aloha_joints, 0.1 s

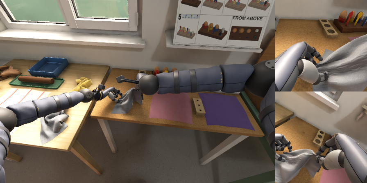R joints 94 15 -108 101 -143 66 -72, 582 56 170, 20 21 -96, 98 0 21, 0, tips 18 43 123, 21 57 126, 6 43 74, -10 40 66, -21 39 60. L joints 59 48 -88 79 107 -13 21, 620 167 30, 0 -71 -71, -100 0 0, 21, tips 15 -22 125, 15 -72 125, 6 -44 74, -10 -40 66, -22 -39 60. Torso joints 664. Base. Head 6 46. Camera 130 8 617, 69 7 -72, 10 -99 0
[1.037, 0.844, -1.529, 1.387, 1.861, -0.232, 0.365, 0.22, 0.015, -0.022, 0.125, 0.015, -0.072, 0.125, 0.006, -0.044, 0.074, -0.010, -0.040, 0.066, -0.022, -0.039, 0.060, 1.645, 0.264, -1.880, 1.755, -2.487, 1.148, -1.260, 0.00, 0.018, 0.043, 0.123, 0.021, 0.057, 0.126, 0.006, 0.043, 0.074, -0.010, 0.040, 0.066, -0.021, 0.039, 0.060, 0.664, 0.000, 0.000, 0.000, 0.103, 0.802]

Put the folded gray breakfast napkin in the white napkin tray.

[1.037, 0.841, -1.530, 1.385, 1.859, -0.230, 0.367, 0.14, 0.015, -0.028, 0.125, 0.015, -0.067, 0.125, 0.005, -0.044, 0.074, -0.010, -0.040, 0.066, -0.021, -0.039, 0.060, 1.645, 0.264, -1.880, 1.755, -2.487, 1.148, -1.260, 0.00, 0.019, 0.047, 0.122, 0.020, 0.050, 0.123, 0.006, 0.043, 0.074, -0.010, 0.040, 0.066, -0.021, 0.039, 0.059, 0.664, 0.000, 0.000, 0.000, 0.103, 0.802]
